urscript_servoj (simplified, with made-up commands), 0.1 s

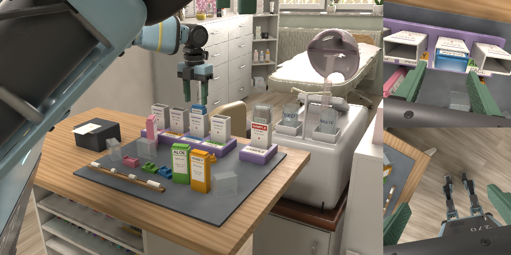R joints 154 -2 -83 55 -57 115 -112, 432 32 506, 0 0 -100, 0 -100 0, 110. L joints -39 115 45 51 112 -82 23, 484 676 168, 0 0 -100, 68 -73 0, 58. Torso joints 436. Base. Camera 288 -479 534, 14 92 -37, 99 -17 -4
right: servoj([2.6835, -0.0408, -1.4472, 0.9624, -0.9953, 2.0099, -1.9604])
right: rq_move(0)
left: servoj([-0.6809, 2.0083, 0.7791, 0.8869, 1.9473, -1.4358, 0.3937])
left: rq_move(121)
set_torso([0.436])
set_base([0.000, 0.000, 0.0000])

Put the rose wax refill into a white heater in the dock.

right: servoj([2.6843, -0.0402, -1.4468, 0.9640, -0.9948, 2.0097, -1.9591])
left: servoj([-0.5562, 1.8829, 0.7544, 1.0627, 1.8396, -1.4582, 0.2544])
left: rq_move(107)
set_base([0.000, 0.000, 0.0001])
